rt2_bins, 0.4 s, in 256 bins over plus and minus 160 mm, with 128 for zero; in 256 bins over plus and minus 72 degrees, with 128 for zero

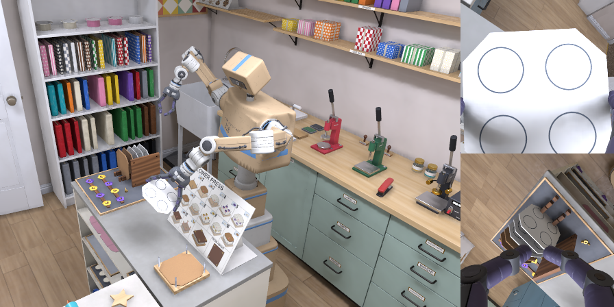R 340 -354 1186, 42 -6 -91, -69 63 -36, 12, tips 0 -14 146, 0 14 146. L 572 244 1087, 62 -24 -75, 44 -68 58, 126, tips 0 81 143, 0 -83 142. Base. Camera 1018 1547 2031, -44 -76 -48, -88 48 5

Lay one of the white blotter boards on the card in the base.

0 128 127 129 128 128 127 231 128 128 128 128 128 128 137 180 87 145 138 119 0 128 128 128 128 128 128 128 128 128
